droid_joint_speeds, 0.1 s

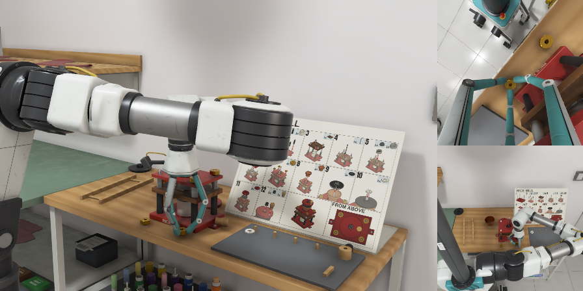R joints 74 81 -78 132 -97 88 -134, 326 -285 17, 0 0 -100, 100 9 0, 19, tips 0 -14 197, 14 6 198, -15 9 198. Torso joints 327. Base. Camera -531 -906 471, 83 50 -22, 52 -85 2

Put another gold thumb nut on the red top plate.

[0.30, 0.00, 0.31, 0.02, 0.44, 0.42, 0.02, 0.98, 0.000, 0.000, 0.000, -0.013, 0.014, 0.000, 0.000, 0.000, 0.000, 0.000, 0.000, 0.000, 0.00]
